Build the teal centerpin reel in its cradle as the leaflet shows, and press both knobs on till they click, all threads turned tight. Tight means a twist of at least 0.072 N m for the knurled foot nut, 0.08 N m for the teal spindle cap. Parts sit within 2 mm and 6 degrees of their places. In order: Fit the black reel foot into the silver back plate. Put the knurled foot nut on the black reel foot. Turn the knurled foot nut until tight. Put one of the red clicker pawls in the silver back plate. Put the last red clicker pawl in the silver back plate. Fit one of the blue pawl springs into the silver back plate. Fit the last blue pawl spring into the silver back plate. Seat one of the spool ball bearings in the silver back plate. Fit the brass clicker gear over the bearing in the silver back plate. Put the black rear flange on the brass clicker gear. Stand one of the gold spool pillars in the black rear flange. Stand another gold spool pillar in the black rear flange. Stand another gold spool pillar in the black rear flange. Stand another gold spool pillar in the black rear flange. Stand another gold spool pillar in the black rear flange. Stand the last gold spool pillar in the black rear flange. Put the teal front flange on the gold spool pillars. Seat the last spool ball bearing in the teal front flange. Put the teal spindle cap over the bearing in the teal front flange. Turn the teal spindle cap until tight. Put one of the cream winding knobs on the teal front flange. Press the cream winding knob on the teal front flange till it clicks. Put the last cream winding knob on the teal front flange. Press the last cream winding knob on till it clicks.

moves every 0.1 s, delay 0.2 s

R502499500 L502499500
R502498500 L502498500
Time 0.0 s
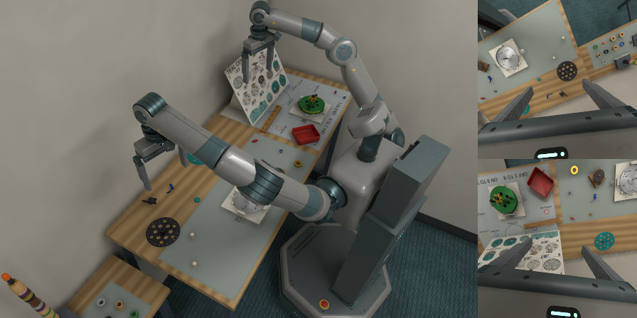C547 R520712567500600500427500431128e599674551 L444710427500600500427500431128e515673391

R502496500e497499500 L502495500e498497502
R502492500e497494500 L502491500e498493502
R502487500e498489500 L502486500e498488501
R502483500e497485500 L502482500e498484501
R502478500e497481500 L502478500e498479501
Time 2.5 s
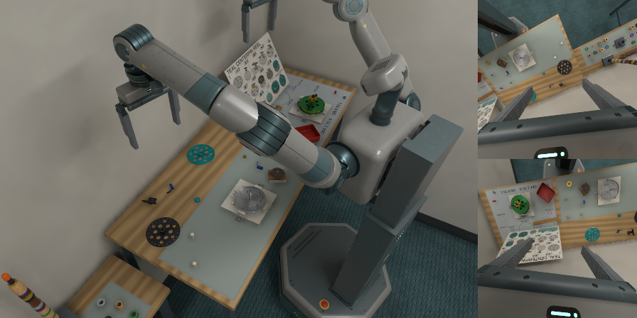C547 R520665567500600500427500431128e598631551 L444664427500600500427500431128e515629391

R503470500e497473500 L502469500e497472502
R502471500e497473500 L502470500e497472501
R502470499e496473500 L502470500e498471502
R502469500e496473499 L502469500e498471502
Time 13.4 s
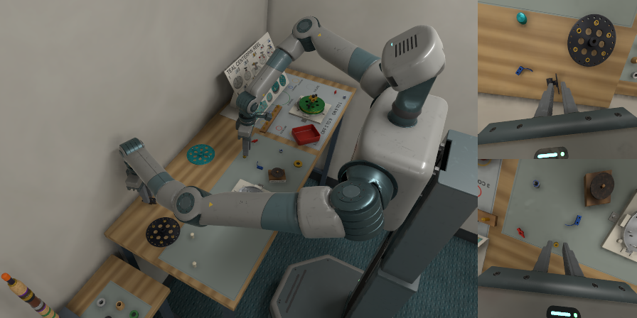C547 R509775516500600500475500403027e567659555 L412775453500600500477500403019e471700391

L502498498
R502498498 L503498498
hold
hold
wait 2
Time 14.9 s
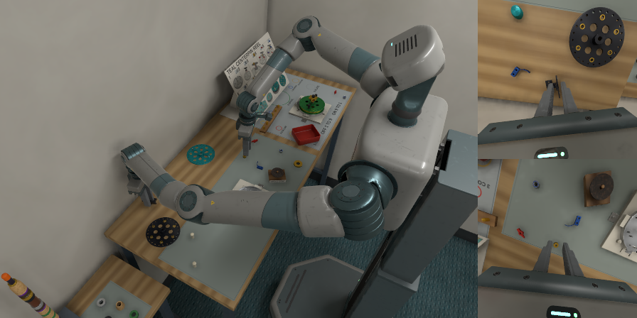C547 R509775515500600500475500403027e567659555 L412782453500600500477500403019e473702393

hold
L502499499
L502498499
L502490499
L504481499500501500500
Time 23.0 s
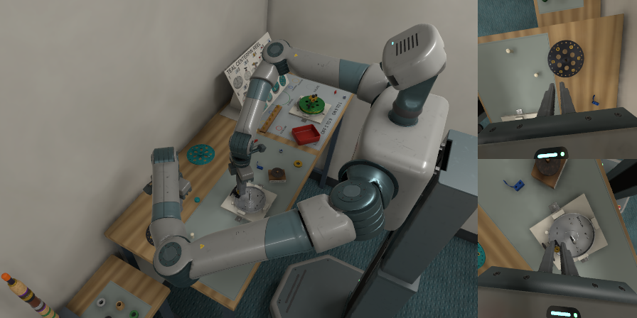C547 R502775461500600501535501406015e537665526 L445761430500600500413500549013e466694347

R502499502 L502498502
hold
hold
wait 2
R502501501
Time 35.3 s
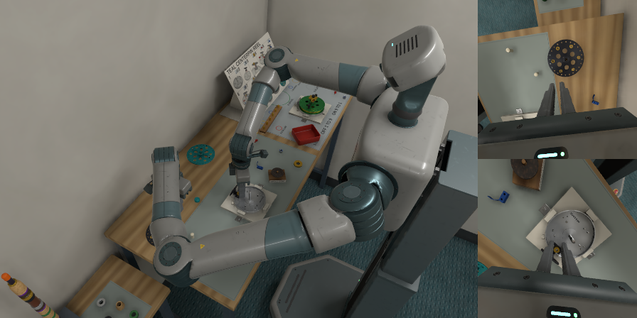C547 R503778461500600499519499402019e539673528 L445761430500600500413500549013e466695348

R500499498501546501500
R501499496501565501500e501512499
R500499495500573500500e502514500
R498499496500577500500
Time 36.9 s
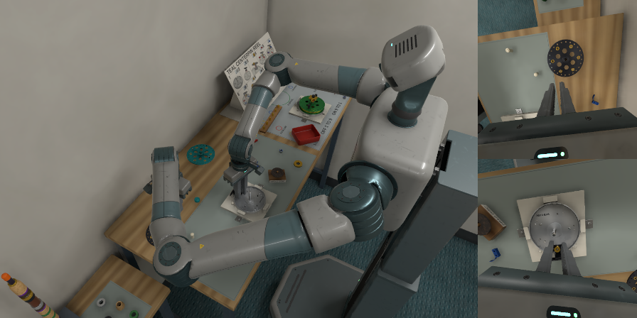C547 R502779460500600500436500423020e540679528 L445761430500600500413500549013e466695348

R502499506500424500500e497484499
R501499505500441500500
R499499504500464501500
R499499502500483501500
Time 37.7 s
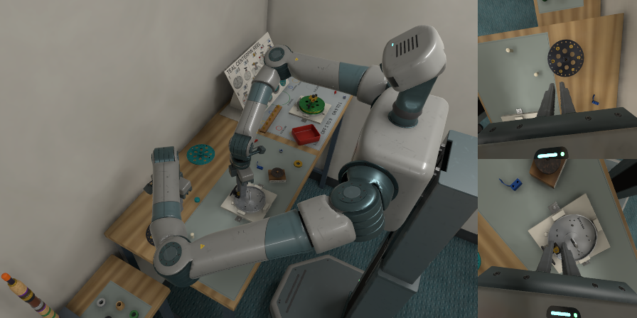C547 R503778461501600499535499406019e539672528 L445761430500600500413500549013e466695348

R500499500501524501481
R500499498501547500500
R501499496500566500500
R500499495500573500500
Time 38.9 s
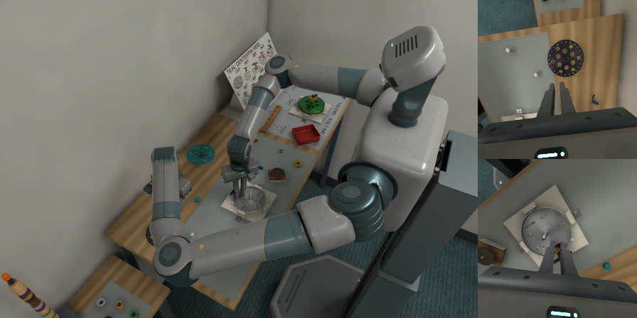C547 R501778459500600500404500473014e541681528 L445761430500600500413500549013e466695347

R505500502500438500500
R505499503500426500500
R505499504500422500500
R504499505500422500500e496482499
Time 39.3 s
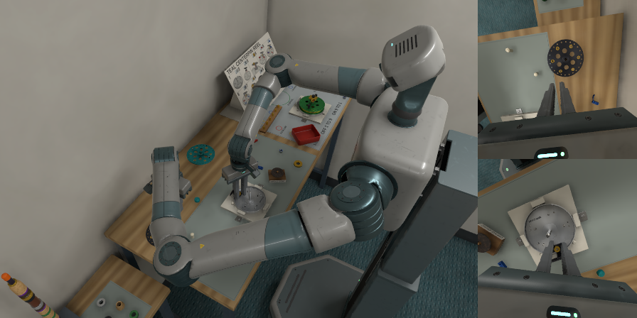C547 R501779459500600500419500441020e541680528 L445761430500600500413500549013e466695348

R503499505500422500500e495482497
R502499506500423500500
R502499505500437500500
R500499504500459501480
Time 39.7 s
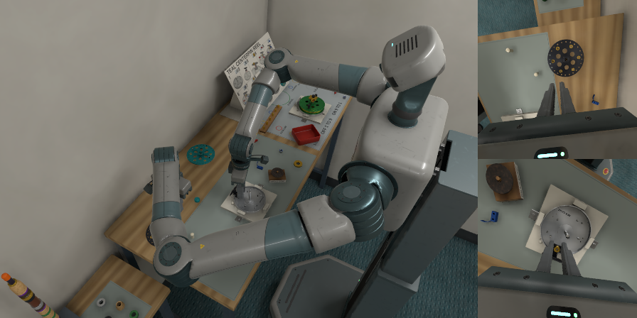C547 R503779461500600500490500401020e540675528 L445761430500600500413500549013e466695347

R500499502500494501500
R501499498500529501500
R501499496500555500500
R500499495500570500500
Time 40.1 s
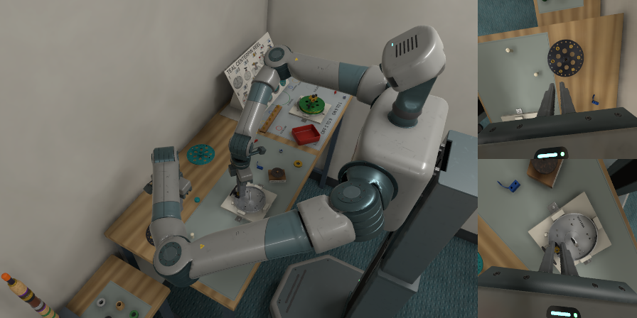C547 R502778462500600499528499404014e539672528 L445761430500600500413500549013e466695348

R499499495500576500500e502513500
R498499496500578500500e502515499
R497499497500580500500e502515499
R496499498500581500500
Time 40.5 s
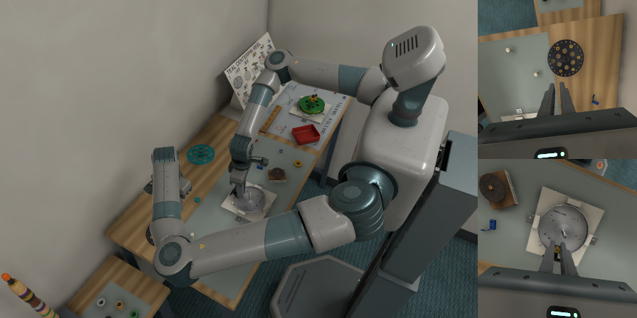C547 R502778460500600500458500409014e540676528 L445760430500600500413500549013e466695348

R496499499500571500500
R498499500500548500500
R500499501500515500510
R503499502500477500506
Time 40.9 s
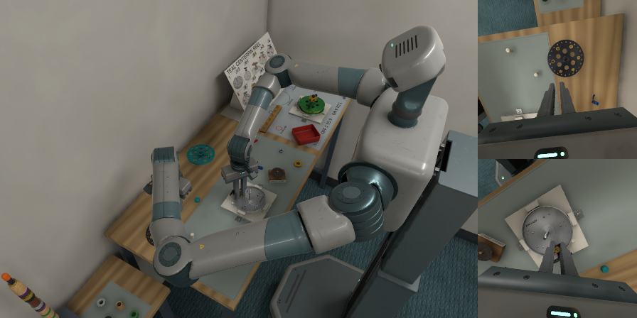C547 R501778459500600499405500468014e541680528 L445761430500600500413500549013e466695347

R505499503500447501500
R505501503500429501500
R505500504500423501500
R505498505501422500500e496482499
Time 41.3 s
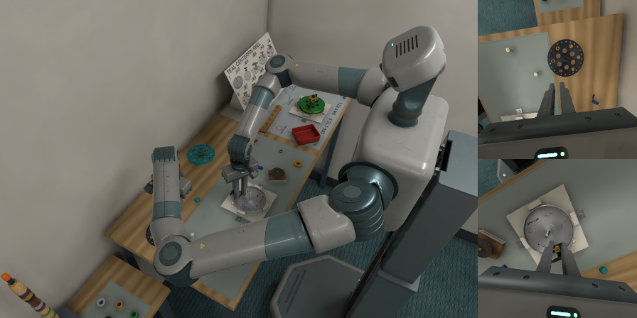C547 R501778459500600499415500448020e541680528 L445761430500600500413500549013e466695348

R504498506501422500500e495482497
R503498506500422500500e496482498
R501499505500429500500
R500499504500450500500
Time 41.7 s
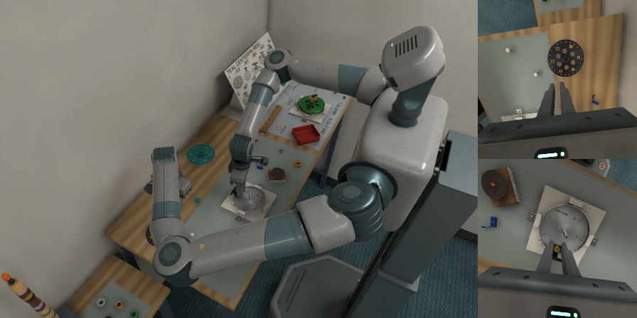C547 R502778461500600500481500402020e540675528 L445761430500600500413500549013e466695347

R499499502500479500480
R500500500500516500500
R501500498500546501500
R501500496500565501500
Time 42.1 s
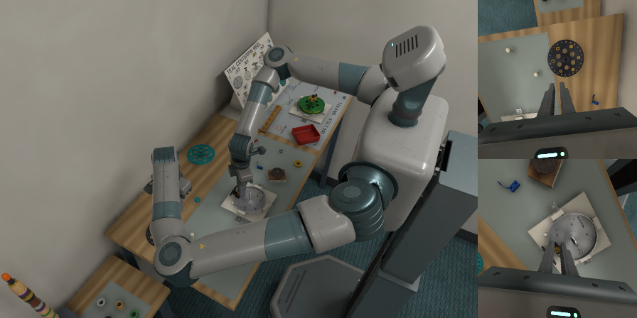C547 R502778462501600500530500405014e539672528 L445761430500600500413500549013e466695348

R500500495500574500500
R499500495500578500500e502516499
R498500496500580500500
R497500497500581500500
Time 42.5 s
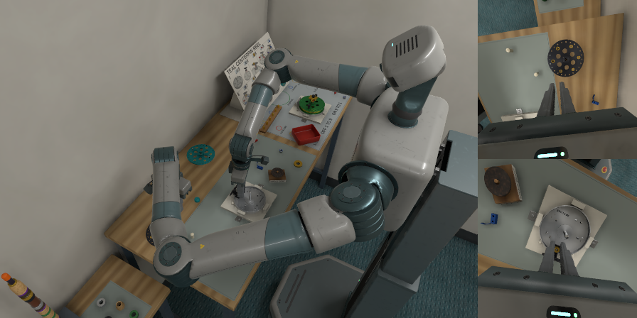C547 R502778460500600500467500406014e540675528 L445761430500600500413500549013e466695348

R496500498500577500500
R497500499500557500500
R499500500500530500510
R502500502500491500506
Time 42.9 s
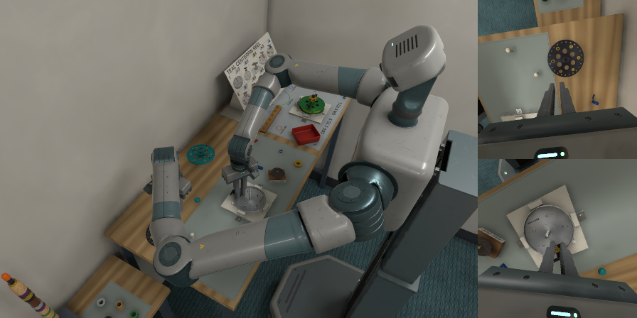C547 R501778459500600500407500462014e541680528 L445761430500600500413500549013e466695347

R503500502500458501500
R505500503500435500500
R506500503500424500500e496481500
R506500504500421500500
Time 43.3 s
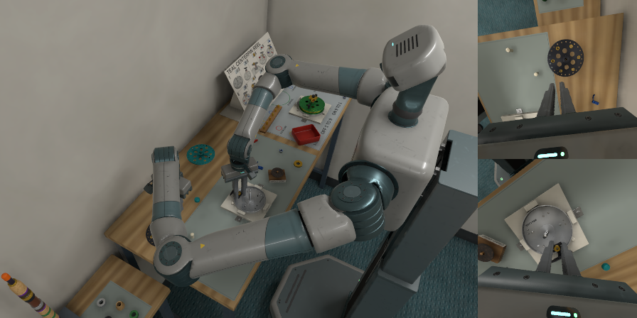C547 R501778459500600500411500455020e541681528 L445761430500600500413500549013e466695348

R504498505500421500500
R503498505500422500500
R502498505500424500500
R501499505500441500500
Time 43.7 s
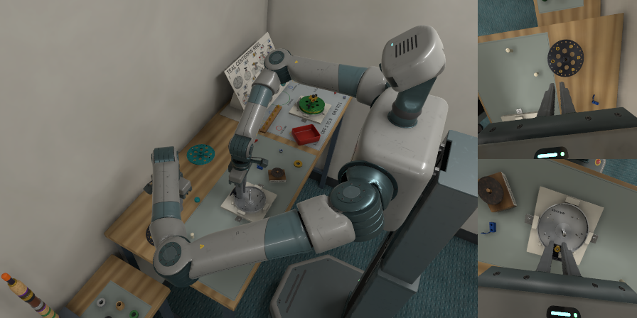C547 R502779461500600500473500404020e540676528 L445761430500600500413500549013e466695347

hold
hold
R500499502500494501500
hold
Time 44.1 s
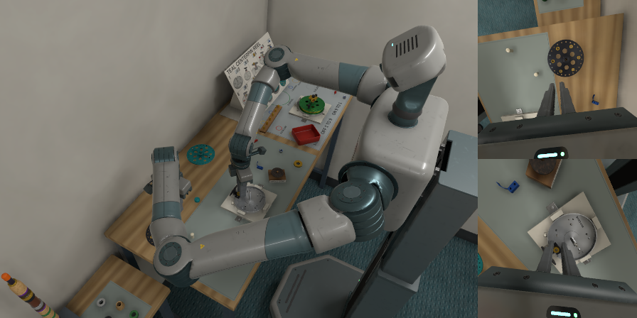C547 R503778461501600500532499405019e539672528 L445761430500600500413500549013e466695348

hold
hold
R500499499501523501481
R500499498501547501500e501508500
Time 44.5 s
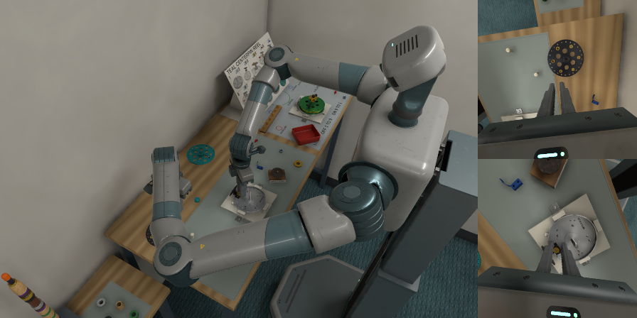C547 R503778462501600499535499406019e539672528 L445761430500600500413500549013e466695348

R500499496501566500500
R500499495500574500500
R499499495500577500500
R498500496500579500500e502516499
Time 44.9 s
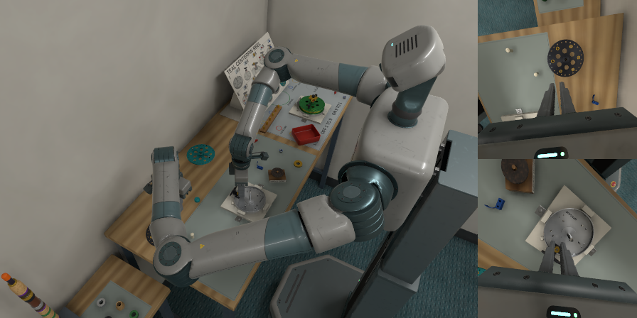C547 R503778461500600500490500401014e539674528 L445761430500600500413500549013e466695348

R497500497500580500500
R496500498500579500500
R497500499500562501500
R499500500500537501510
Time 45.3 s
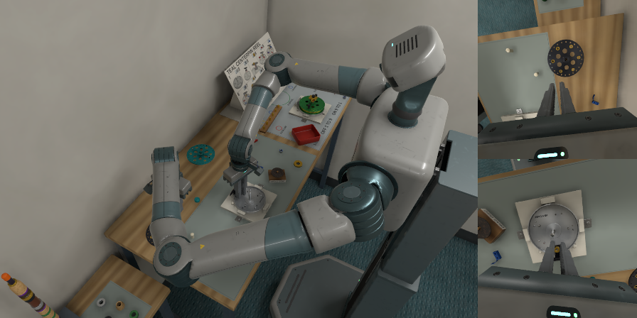C547 R502778459501600500419500441014e540678528 L445761430500600500413500549013e466695347

R501499502500500500506
R502500503500466501500
R504500503500442500500
R505500503500430500500
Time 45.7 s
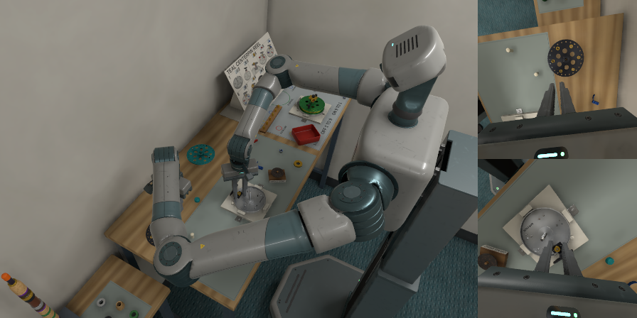C547 R501778459500600500404500473020e541681528 L445760430500600500413500549013e466695348

R505500503500425500500
R504499504500424500500e495483497
R502499504500424500500
R501498505500425500500
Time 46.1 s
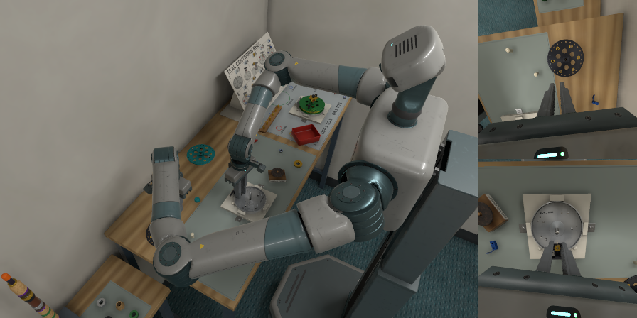C547 R502779460500600500446500416020e540678528 L445761430500600500413500549013e466695348

R500499504500442500500
R500499503500466500480
R500499501500501500500
R501499499500532500500
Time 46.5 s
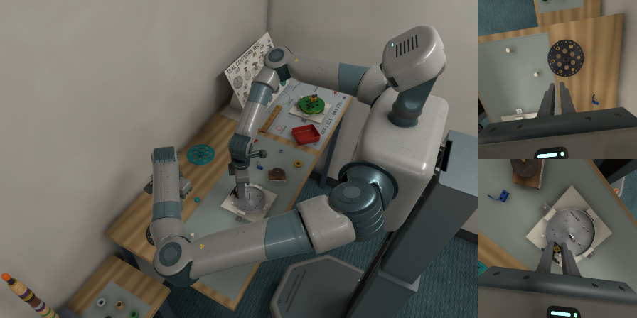C547 R502778461500600500516500401019e539673528 L445761430500600500413500549013e466695347

R501499497500554501500
R500499497500565501500
R500499497500569500500e503514501
R499499498500571500500
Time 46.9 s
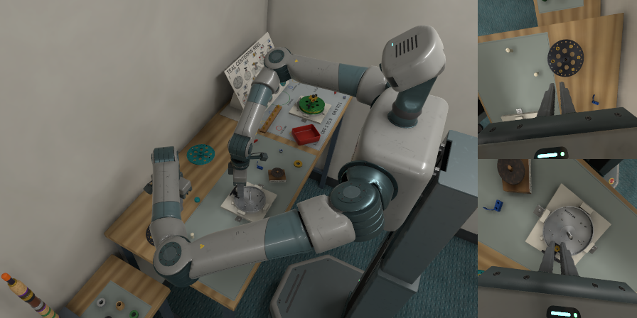C547 R502778461500600500486500401014e539674528 L445761430500600500413500549013e466695348

R499499498500571500500
R498499499500570500500
R499499500500554500500
R500499500500532500510
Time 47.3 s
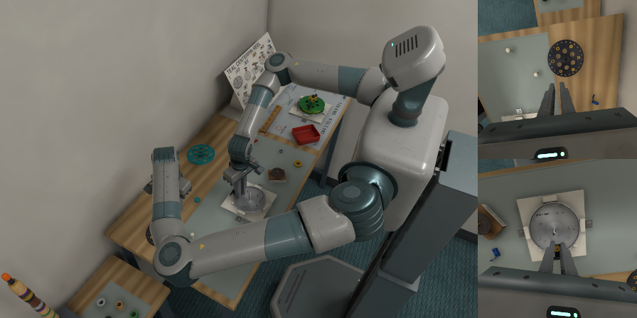C547 R501778460500600500422500437014e540678528 L445761430500600500413500549013e466695347

R502499501500499500505
R503499502500468500500e498491500
R503501502500446500500
R504500502500434501500
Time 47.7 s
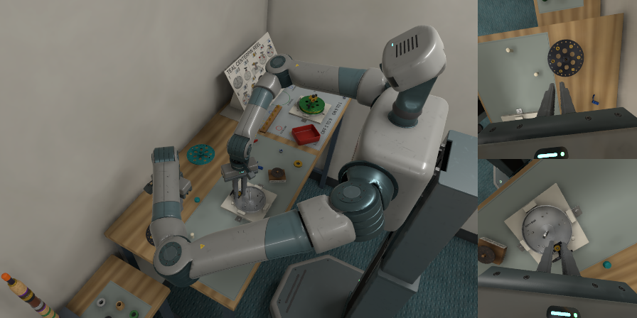C547 R501778460500600500407500463019e541681528 L445760430500600500413500549013e466695348

R504499502500430501500
R504498503500429500500
R503498504500429500500e495486496
R502499504500430500500e495485496
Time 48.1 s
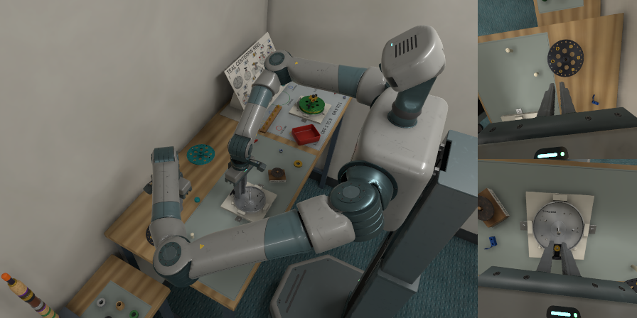C547 R502779460500600500451500413019e540677528 L445761430500600500413500549013e466695348

R500499503500446500500
R499499502500468500481
R501499500500502500500
R502499499500532501500
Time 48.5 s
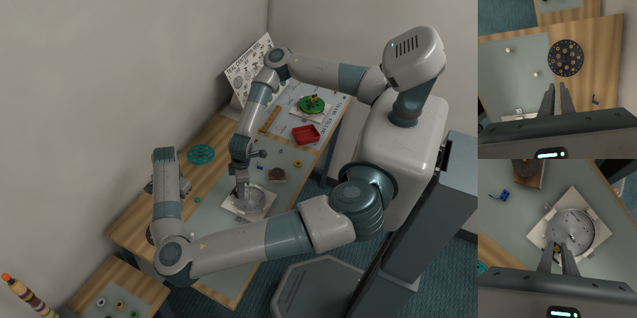C547 R502778461500600500517500401018e539673527 L445761430500600500413500549013e466695347

R501499498500554501500
R501499497500565500500
R500499497500570500500
R499499497500571500500
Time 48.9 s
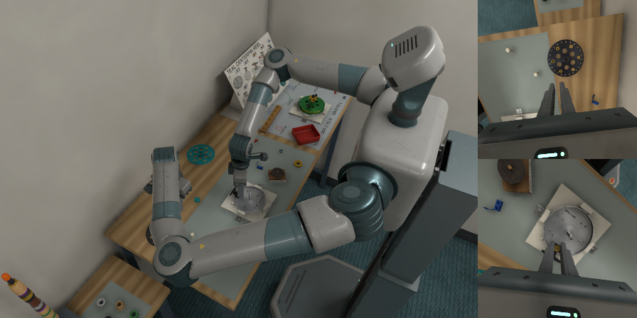C547 R502778461500600500486500401014e539674528 L445761430500600500413500549013e466695347

R499499498500571500500e502514499
R499499499500570500500
R499500499500554500500
R500499500500532500510
